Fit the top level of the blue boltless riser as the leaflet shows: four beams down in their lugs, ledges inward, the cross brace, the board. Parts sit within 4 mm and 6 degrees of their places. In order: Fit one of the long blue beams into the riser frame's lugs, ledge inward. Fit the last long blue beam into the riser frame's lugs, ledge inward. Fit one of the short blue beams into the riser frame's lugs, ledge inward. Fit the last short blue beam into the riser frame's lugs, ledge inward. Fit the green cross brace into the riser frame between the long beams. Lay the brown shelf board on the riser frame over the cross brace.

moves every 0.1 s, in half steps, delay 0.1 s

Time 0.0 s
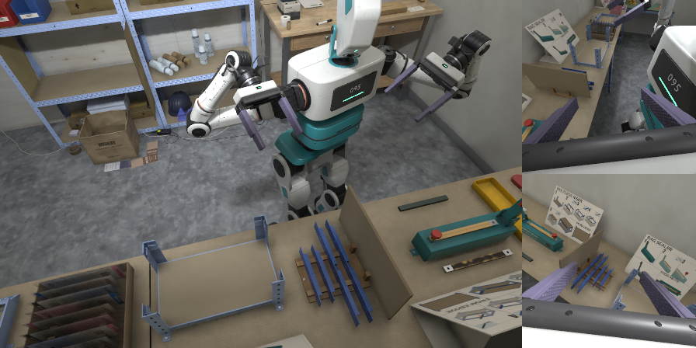C549 R511652408545551426421484441128e439679465 L608657451425558468451484586128e688678507

hold
B500500503
B500500512
B500500524
R502500500 B500500535
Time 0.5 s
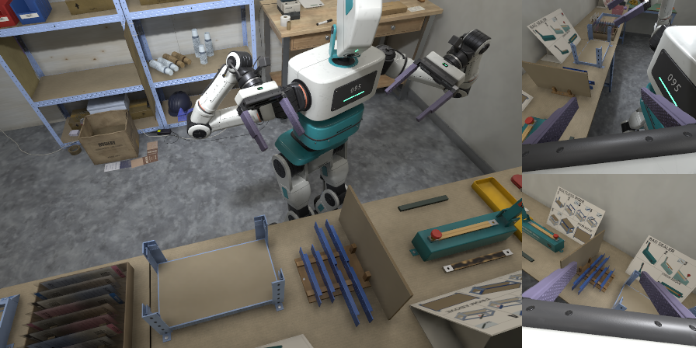C549 R513652407546551427422484439128e440679463 L610657452426558466449484584128e688678509

B500500545
R502500500 B500500554
L502500502 B500500562
B500500568
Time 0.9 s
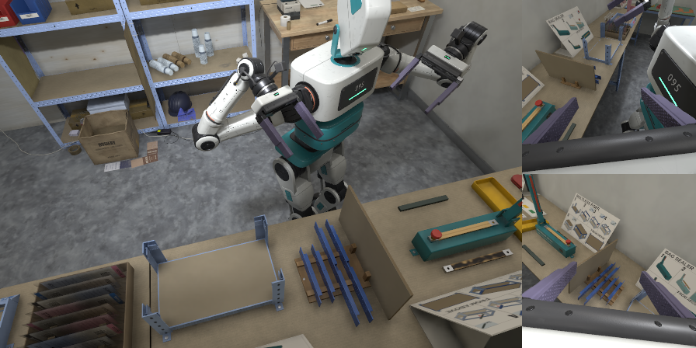C549 R530652402557551435432484428128e447679448 L618657460432558455437484576128e688678527

B500500573
R500500500 B500500575
B500500576
B500500575
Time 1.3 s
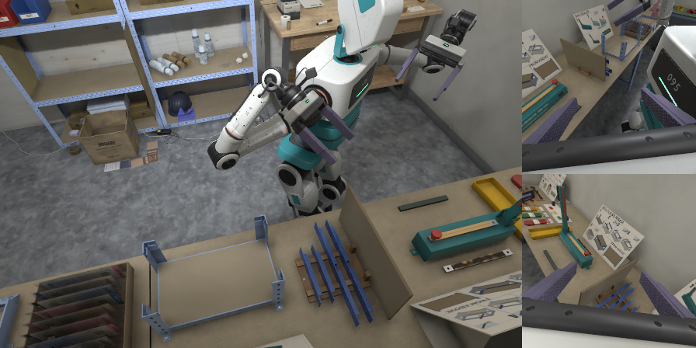C549 R556652398570551450450484415128e464679425 L629657475444558441421484560128e681678555

B500500572
B500500566
B500500560
B500500552
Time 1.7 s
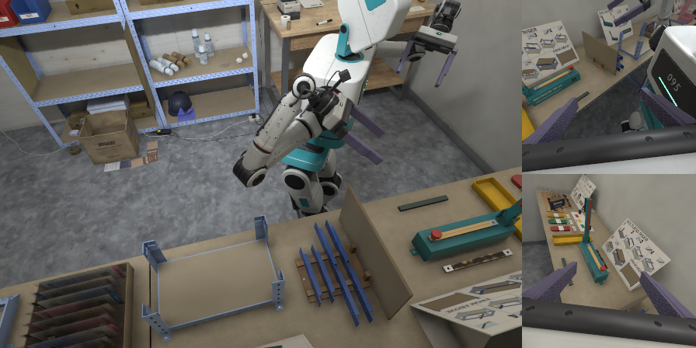C549 R581652400579551466470484406128e486679406 L635657491458558430410484541128e669678581

B500500543
L500500498 B500500532
B500500521
R498500498 B500500509
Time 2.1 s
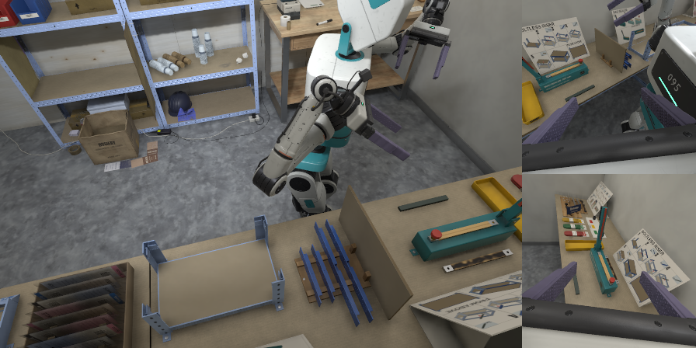C549 R594652403583551475481484403128e501679397 L637657500466558426406484530128e659678595

L498500498 B497500502
R498500500 B490500499
B481500499
B473500500
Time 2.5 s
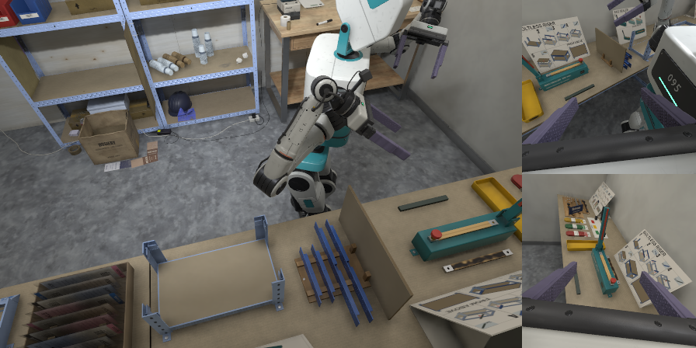C549 R592652404583551476482484403128e501679397 L635657501467558426406484530128e656678597

B465500501
B458500500
B452500500
B447500500
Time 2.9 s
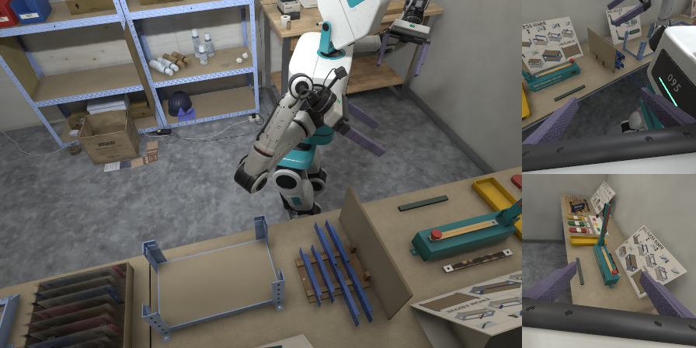C549 R576652408583551476482484403128e487679401 L619657505467558426406484530128e641678601

B442500500
B438500500
B434500500
B432500499
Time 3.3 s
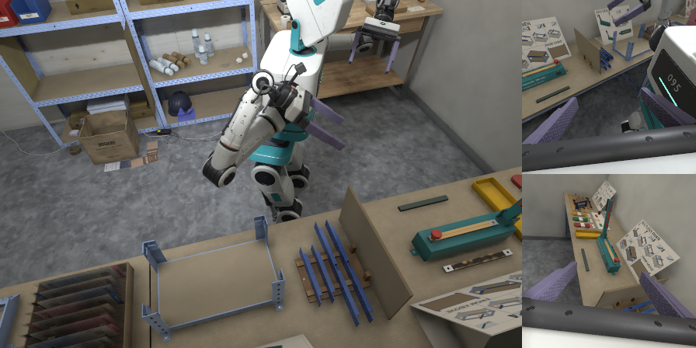C549 R551652415583551476482484403128e463679407 L593657512467558426406484530128e617678607

B431500499
B431500500
B432500500
B434500500
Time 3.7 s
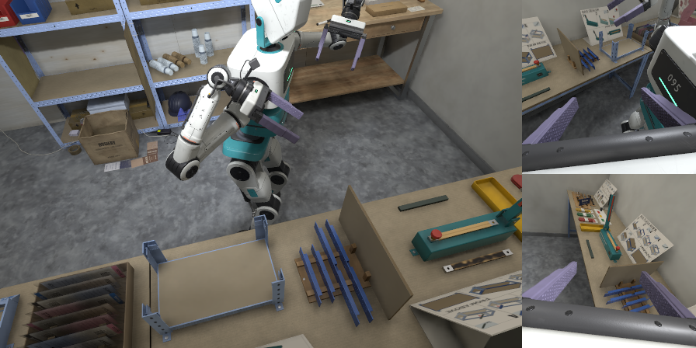C549 R521652423583551476482484403128e433679415 L563657520467558426406484530128e587678615

B437500500
B441500500
B446500500
B451500500
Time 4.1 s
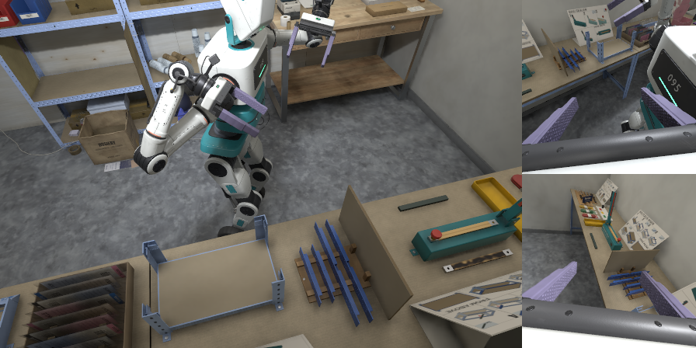C549 R494652431583551476482484403128e405679423 L536657528467558426406484530128e560678623

B457500499
B464500499
B472500500
B480500500
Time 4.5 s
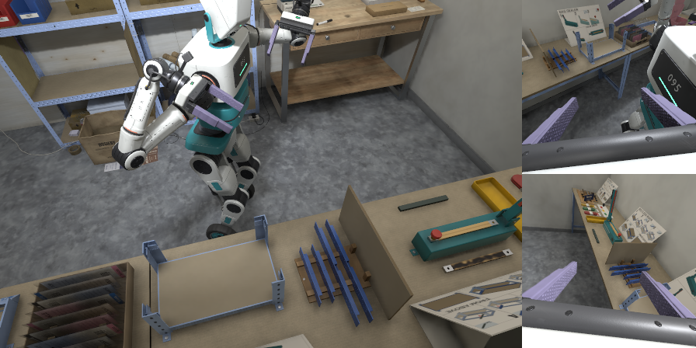C549 R476652435583550476482484403128e386679428 L519657532467558426406484530128e541678628

B488500500
hold
B504500494
B511500484
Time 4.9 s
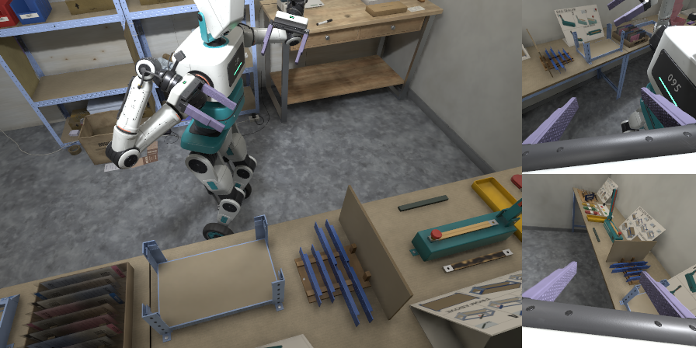C549 R472652436583550476482484403128e381679430 L515657533467558426406484530128e535678629

B518500473
R500500498 B526499464
B532499455
B538498446
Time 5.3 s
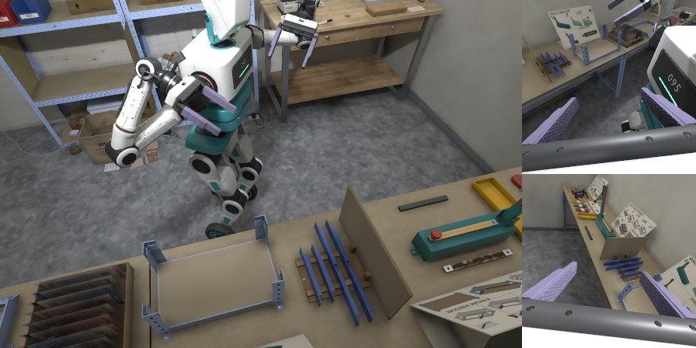C549 R470651431580550468473483405128e379679432 L522657523460558429409484538128e549678619

B543497439
R498502498 B547497433
L501500496 B550497428
R500500500 B552496425
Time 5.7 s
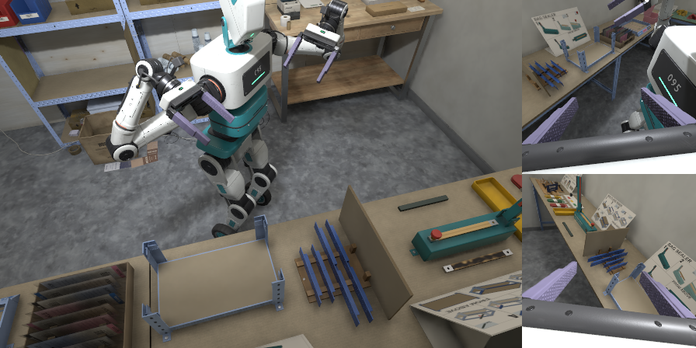C549 R466652419573551453455483412128e377680438 L535657500447558438418484555128e578678591

B554496423
B555496422
B554496423
B552496425
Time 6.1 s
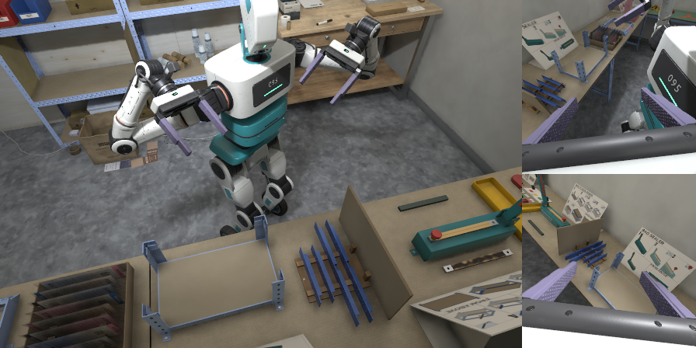C549 R457652407559551437435483425128e375680446 L544657469434558453434484573128e607678547

B550497429
B546497434
B542498440
B537498447
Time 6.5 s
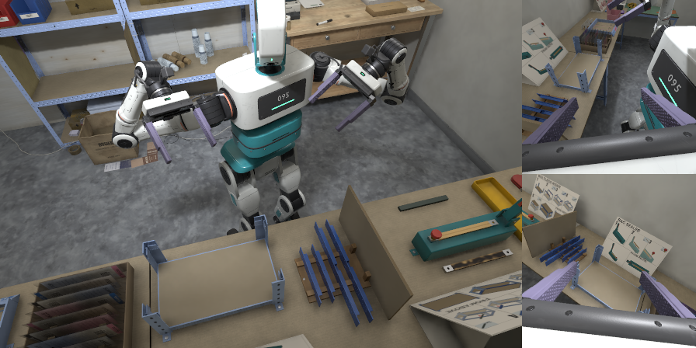C549 R448652398545551426421483441128e376680454 L545657440425558468451484586128e624678501

L500500502 B531499456
R500500500 B524499466
B517499475
B510500485
